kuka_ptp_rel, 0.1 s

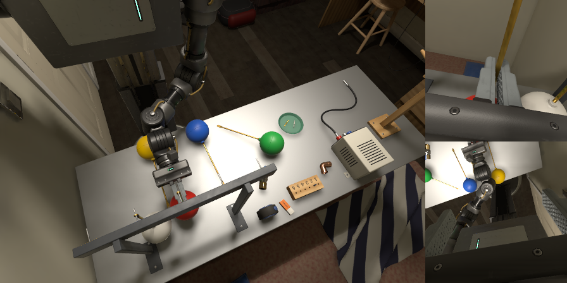R joints 164 -1 -119 83 -80 76 160, 383 -52 773, 0 0 -100, 0 -100 0, 110. L joints -2 -6 -47 94 54 -10 -9, 516 57 203, 98 10 -18, 10 -99 0, 5. Torso joints 935. Camera 677 86 915, -42 15 -90, 29 96 2

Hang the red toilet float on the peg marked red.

R: PTP_REL {A1 0.01, A2 0.04, A3 0.05, A4 0.05, A5 -0.01, A6 -0.02, A7 0.03}
L: PTP_REL {A1 0.24, A2 0.06, A3 0.15, A4 -0.44, A5 -0.26, A6 0.39, A7 0.61}
L: GRIP(0.0)
